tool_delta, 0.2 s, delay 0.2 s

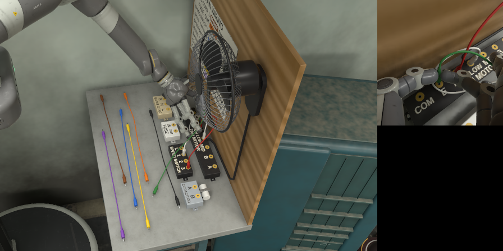R 124 1145 1135, 73 63 -28, -34 -2 -94, 3, tips 0 -15 158, 30 94 177, 0 11 161, -30 94 176. Base. Camera 1211, 5 73 68, 100 -7 0

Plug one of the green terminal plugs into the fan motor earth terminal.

R492501499500487501497t500510494i500500500m500484491r500500500 B500500500
